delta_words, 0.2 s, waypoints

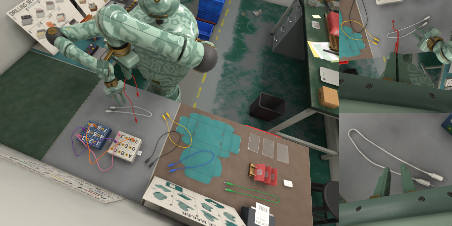R -230 809 469, 29 88 -39, -81 0 -59, 21. L -131 477 400, 0 100 1, -76 0 65, 2. Base. Camera 875, 5 89 45, 100 -6 0

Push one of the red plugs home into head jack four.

R right 16 up 20 near 25 tipnear 2 tipright 2 L right 5 down 1 near 15 cw 8 close 1 B500500500
